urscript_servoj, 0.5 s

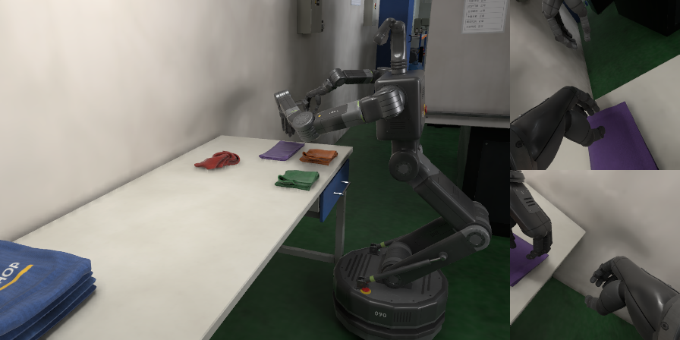R joints 97 74 -87 125 54 -65 59, 492 -296 950, 17 0 -99, 99 0 17, 26, tips 15 26 124, 21 67 126, 4 67 126, -13 68 121, -27 70 109. L joints 74 3 -60 67 76 -73 -29, 536 -111 870, -1 0 -100, -13 99 0, 30, tips 15 -25 124, 21 -70 126, 4 -70 125, -13 -70 122, -28 -72 109. Torso joints 228. Base. Camera -152 1843 1405, 39 -86 -33, -91 -41 -3
servoj([1.6958, 1.2875, -1.5176, 2.1800, 0.9428, -1.1411, 1.0286]) # right
rq_move(186) # right
set_thumb([0.015, 0.026, 0.124]) # right
set_index([0.021, 0.067, 0.126]) # right
set_middle([0.004, 0.067, 0.126]) # right
set_ring([-0.013, 0.068, 0.121]) # right
set_little([-0.027, 0.070, 0.109]) # right
servoj([1.2988, 0.0514, -1.0424, 1.1690, 1.3208, -1.2813, -0.5062]) # left
rq_move(175) # left
set_thumb([0.015, -0.025, 0.124]) # left
set_index([0.021, -0.070, 0.126]) # left
set_middle([0.004, -0.070, 0.125]) # left
set_ring([-0.013, -0.070, 0.122]) # left
set_little([-0.028, -0.072, 0.109]) # left
set_torso([0.228])
set_base([0.000, 0.000, 0.0000])

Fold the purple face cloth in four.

servoj([1.7000, 1.3530, -1.4986, 2.1546, 0.9963, -1.1013, 0.9376]) # right
set_index([0.021, 0.067, 0.125]) # right
set_middle([0.004, 0.068, 0.126]) # right
set_ring([-0.013, 0.067, 0.121]) # right
servoj([1.2731, -0.0305, -1.0535, 1.0135, 1.3582, -1.2620, -0.7201]) # left
rq_move(177) # left
set_index([0.021, -0.069, 0.125]) # left
set_little([-0.028, -0.071, 0.109]) # left
